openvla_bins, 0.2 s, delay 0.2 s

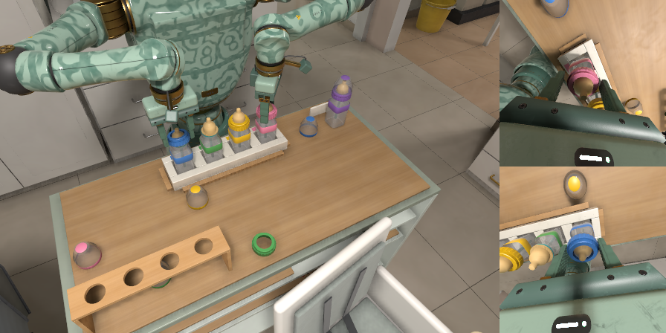R -173 -72 823, 0 65 76, -89 35 -30, 54. L 47 -150 902, 0 66 75, -24 73 -64, 66. Base. Camera 725, 0 -65 -76

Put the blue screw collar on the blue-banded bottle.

128 128 128 128 128 128 116 128 128 128 128 73 63 153 128 128 128
